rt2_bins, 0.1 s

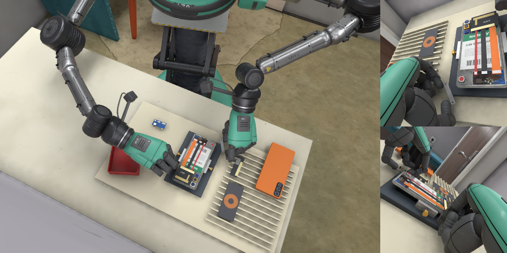R 622 58 26, 14 49 -86, 23 83 51, 0, tips 21 44 81, 17 50 125, 6 44 74, -10 40 67, -23 39 60. L 541 195 8, 6 -14 -99, -97 -24 -2, 11, tips 17 -28 106, 18 -66 108, 6 -44 74, -10 -40 66, -21 -39 60. Base. Camera 836 132 720, -43 -6 -90, -18 98 2

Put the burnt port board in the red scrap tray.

0 128 128 128 128 128 128 255 128 128 128 128 128 128 128 128 128 128 128 128 128 128 128 128 127 128 128 128 136 224 128 128 128 128 128 128 128 128 128 128 128 128 128 128 128 128 128 128
